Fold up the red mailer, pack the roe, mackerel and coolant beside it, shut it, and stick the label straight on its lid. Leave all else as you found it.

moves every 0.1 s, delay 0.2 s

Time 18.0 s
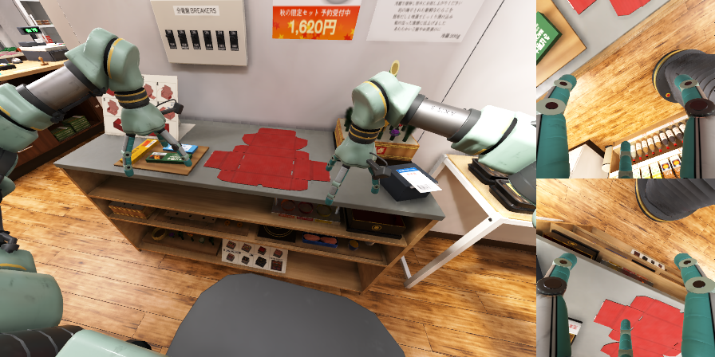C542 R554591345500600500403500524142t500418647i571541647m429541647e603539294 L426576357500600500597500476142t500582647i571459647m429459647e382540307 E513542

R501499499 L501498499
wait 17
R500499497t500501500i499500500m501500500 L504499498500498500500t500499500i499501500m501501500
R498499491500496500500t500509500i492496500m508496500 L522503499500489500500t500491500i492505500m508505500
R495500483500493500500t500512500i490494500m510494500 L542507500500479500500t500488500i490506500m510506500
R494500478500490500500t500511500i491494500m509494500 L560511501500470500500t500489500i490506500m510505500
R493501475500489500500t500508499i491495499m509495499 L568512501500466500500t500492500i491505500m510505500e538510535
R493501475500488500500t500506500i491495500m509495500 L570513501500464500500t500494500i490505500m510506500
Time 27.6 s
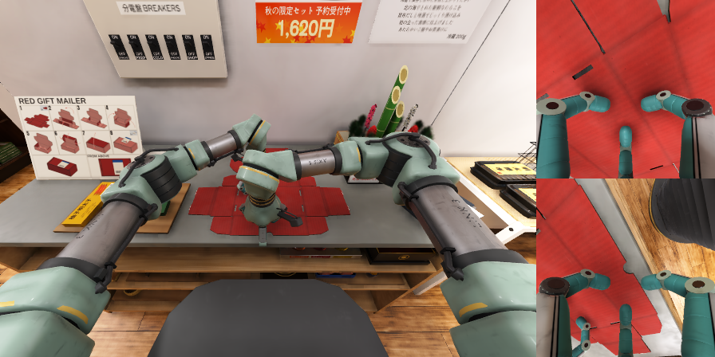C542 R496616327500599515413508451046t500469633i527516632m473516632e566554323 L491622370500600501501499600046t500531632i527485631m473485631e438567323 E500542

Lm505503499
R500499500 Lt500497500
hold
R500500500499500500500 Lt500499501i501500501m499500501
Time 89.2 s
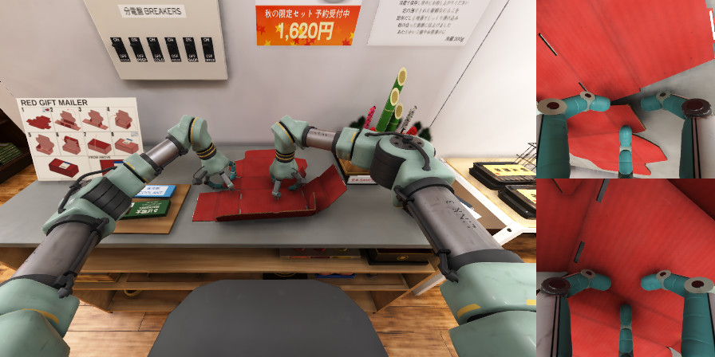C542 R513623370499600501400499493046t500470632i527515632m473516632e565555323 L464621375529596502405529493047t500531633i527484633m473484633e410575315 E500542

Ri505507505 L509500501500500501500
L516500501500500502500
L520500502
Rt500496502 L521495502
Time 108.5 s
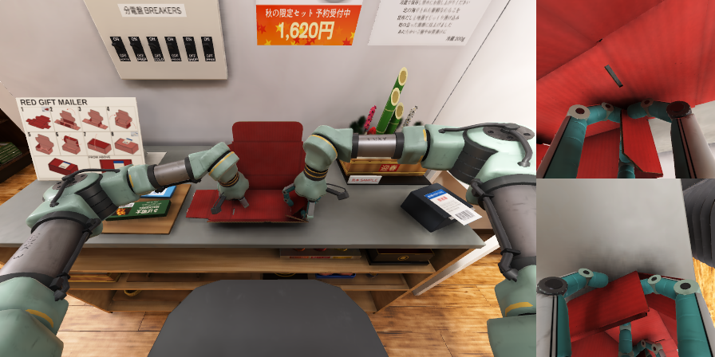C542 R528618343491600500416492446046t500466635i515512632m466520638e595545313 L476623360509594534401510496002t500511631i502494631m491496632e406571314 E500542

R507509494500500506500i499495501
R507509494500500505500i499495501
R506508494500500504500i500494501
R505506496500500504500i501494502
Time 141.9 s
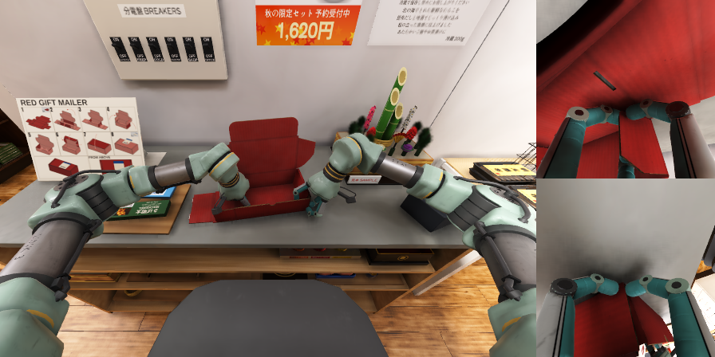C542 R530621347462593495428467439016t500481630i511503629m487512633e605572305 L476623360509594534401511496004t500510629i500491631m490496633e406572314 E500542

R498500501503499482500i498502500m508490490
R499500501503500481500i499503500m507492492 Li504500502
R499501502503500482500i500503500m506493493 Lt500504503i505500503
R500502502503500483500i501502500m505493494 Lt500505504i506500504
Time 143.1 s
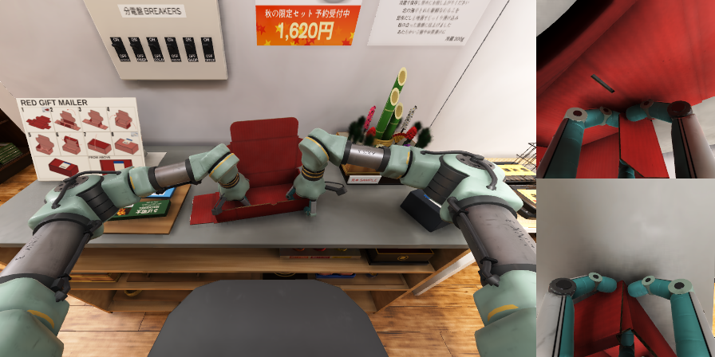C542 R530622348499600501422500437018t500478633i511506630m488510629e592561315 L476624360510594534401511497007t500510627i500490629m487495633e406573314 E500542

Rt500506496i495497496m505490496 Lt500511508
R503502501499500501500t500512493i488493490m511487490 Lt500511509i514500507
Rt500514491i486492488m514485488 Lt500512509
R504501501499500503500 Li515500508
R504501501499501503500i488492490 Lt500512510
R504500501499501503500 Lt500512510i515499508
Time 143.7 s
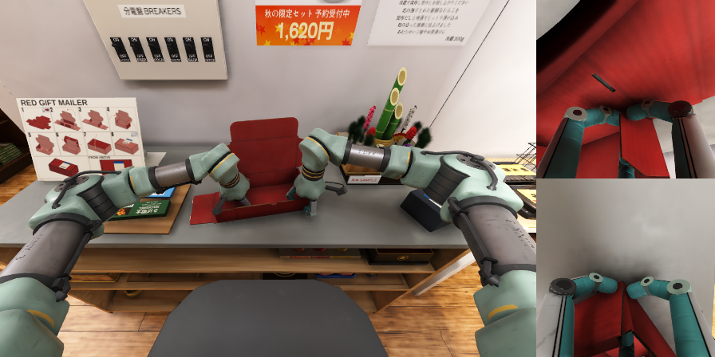C542 R531622348499600500423499437015t500479632i509505628m488509629e593561314 L476624360510594534401511497007t500511628i501490629m488494633e406573314 E500542

R504500501499501503500 Lt500512510
R505500501499500503500i489491489 Lt500513509i515499507
R505500501499500504500 Lt500513509
R505500501 Li515498507
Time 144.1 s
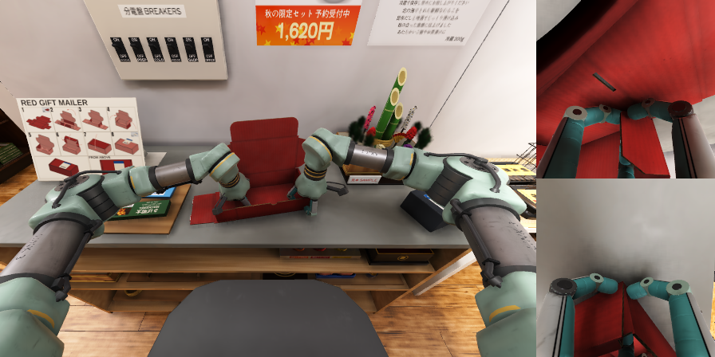C542 R531622349495600500422496437014t500480632i508505629m488509629e595562314 L477623360510594534401511497008t500512629i502490631m488494633e406572314 E500542

R505500500499500503500 Lt500513510
R505500500
hold
hold
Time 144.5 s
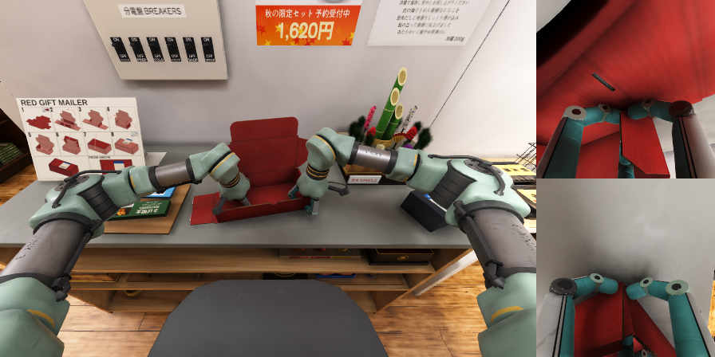C542 R531622349492600500423494437014t500480632i508505628m487509630e596563313 L477623360510594534401511497008t500512629i503490631m488494633e406572314 E500542

R504499501499499499500t500510494i493493492m512490490
R503499502499498498500t500503498i497497498m504496497 Lt500514510
R503498502500498497500t500499500i501500500m499500500
R503499502500499497500t500497500i502501500m499501500
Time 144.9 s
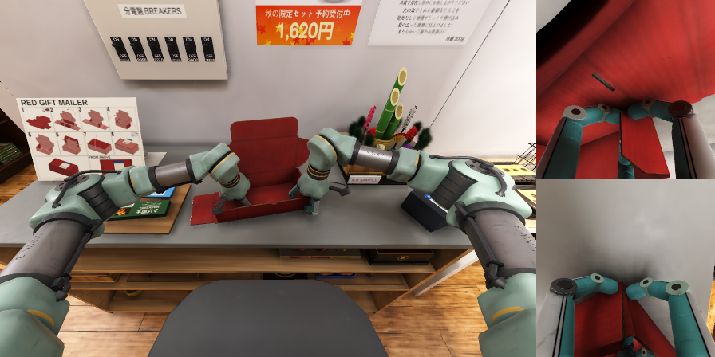C542 R531622349492600499423493436014t500480632i508505628m487509630e596563313 L477623360510594534401511497009t500512630i503490631m488494633e406572314 E500542

R503500502500499497500t500495500i503501499m498501499
R502500503500500497500t500495500i504502499m497500499 Li513498507
R502500503500500497500t500490501i516509502m489503500
R502500504501500497500t500491502i516509503m486504502 Li512497507
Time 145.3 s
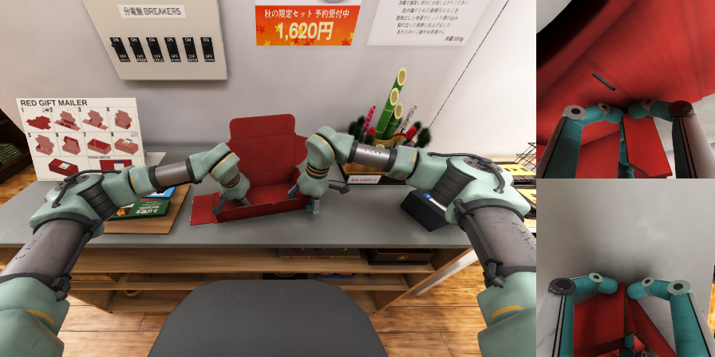C542 R532621349495600499424496435021t500477632i510507629m484513631e594561314 L477623360509594534401511497009t500513630i504490631m488494633e406572314 E500542

R502500503501500497500i513507503m486503502
R502500502501500497500t500498501i507503502m490502502
Rm494500501
R501500501t500501499
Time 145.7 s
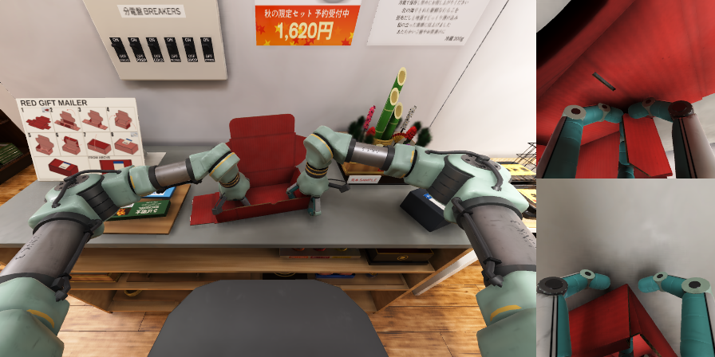C542 R533621350498600500424499435049t500467633i525515631m470518633e593560314 L476623360509594534401511497009t500513630i504490631m488494633e406572314 E500542

Rm499499500 Li511496507
Rm501498500
Rm503498501 Lt500513509
Rm504498500
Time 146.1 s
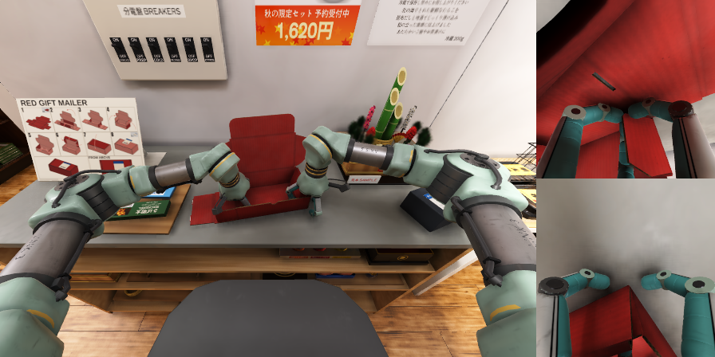C542 R533622351500600500424500435052t500468633i527516632m466518633e593560314 L476623360509594534401511497009t500513630i504490631m488494633e406572314 E500542

Rm504498500
Rm505498499 Li510496507
hold
Rm505498499
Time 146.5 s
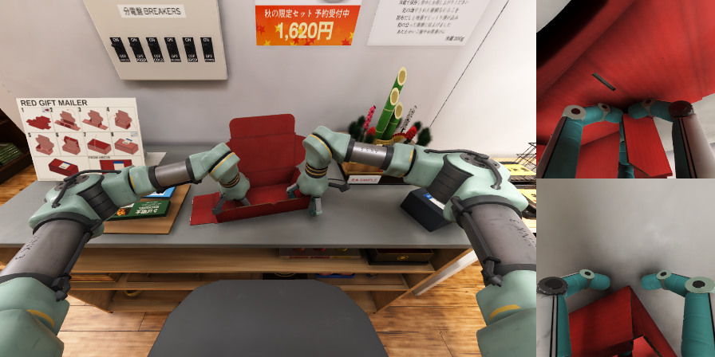C542 R533622351500600500424500435050t500468632i527516632m468517634e593560314 L477623360509594534401511497009t500513630i504490631m488494633e406572314 E500542

Li510495506
R499499501500496500500m505498499
R499499504500489500500m504498499 Li509495506
R499500506500482500500
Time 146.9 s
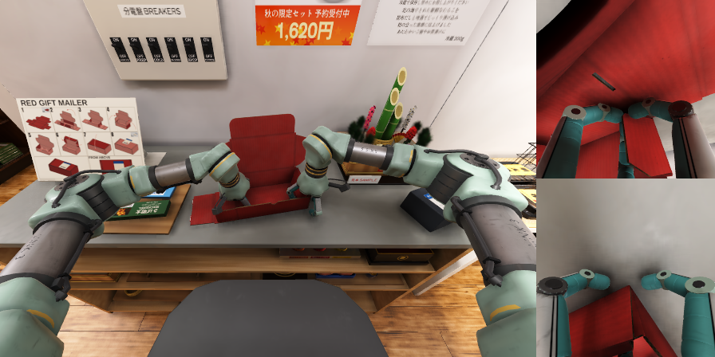C542 R533622351500600500424500435049t500468632i527516632m471517634e593560314 L477623360509594534401511497009t500513630i504490631m488494633e406572314 E500542

R499500507500477499500
R500500508500475499500
R500500509500474499500m501498499
R499500511500475500500
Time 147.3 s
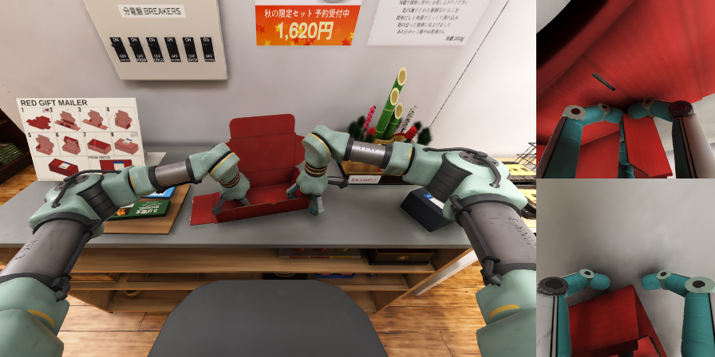C542 R533622352500600500438500422047t500468632i527516632m474516633e592558315 L476623360509594534401511497009t500513630i504490631m488494633e406572314 E500542

R497500513500477500500m500498499
R496500517500482500500 Li508494506
R495500519500488500500
R497500519m500499499 Lt500514509
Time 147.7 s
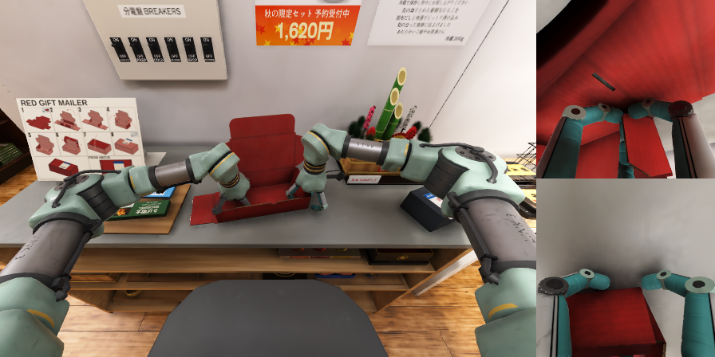C542 R533622356500600500460500408047t500468632i527516632m473516633e589557316 L476623360509594534401511497009t500513630i504490631m488494633e406572314 E500542

R499500516m499499500
R502500512
R505500508
R507499505 Li507494506
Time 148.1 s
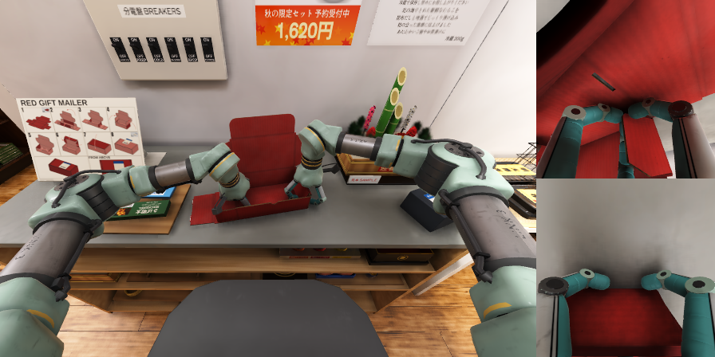C542 R532622361500600500468500405047t500468632i527516632m473516632e587556317 L477623360509594534401511497009t500513630i504490631m488494633e406572314 E500542

R509499503
R510499503
R510499503
R510499503m504496499
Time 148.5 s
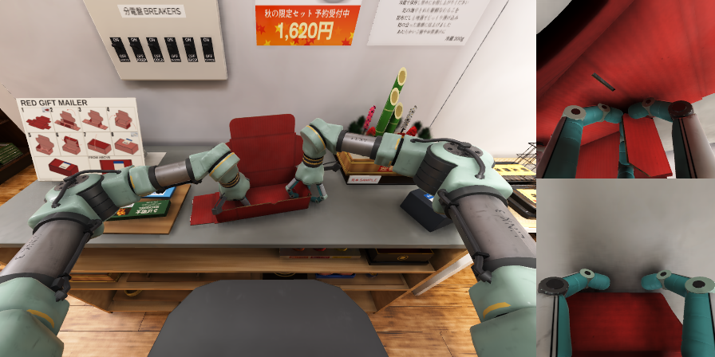C542 R534622363500600500468500405049t500468632i527516632m470517634e587556317 L477623360509594534401511497009t500513630i504490631m488494633e406572314 E500542

R510499502
R509499502m507494498
Rm509493497
Rm511493496 Li507495506
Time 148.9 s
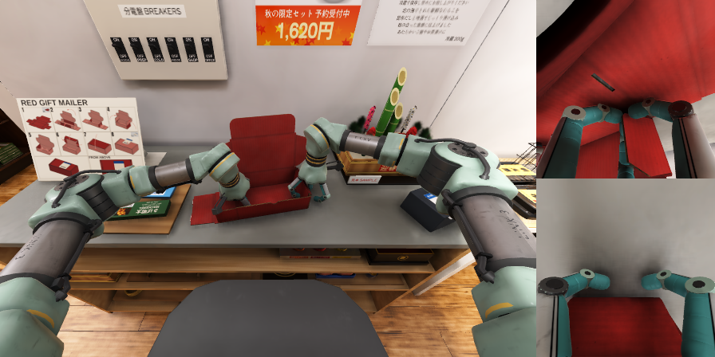C542 R536622363500600500468500405052t500468632i527516632m466519635e588556317 L477623360510594534401511497009t500513630i504489631m488494633e406572314 E500542

Rm513492495
Rm514491494
Rm515491494 Li506495505
Rm516490493
R502500501m517490493
R500500499500502500500m517490492 Li506496505
